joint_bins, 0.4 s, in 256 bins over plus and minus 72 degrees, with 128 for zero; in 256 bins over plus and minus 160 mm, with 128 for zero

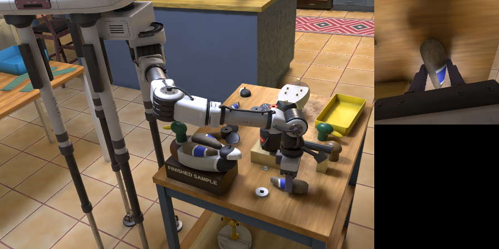R joints 65 88 -100 77 90 -80 18, 777 -271 847, -1 -1 -100, -9 -100 1, 41. Torso joints 672. Base. Camera 804 -1153 1635, -31 79 -53, 95 30 -11

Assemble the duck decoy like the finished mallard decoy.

127 140 138 131 138 115 117 72 129 128 128 128
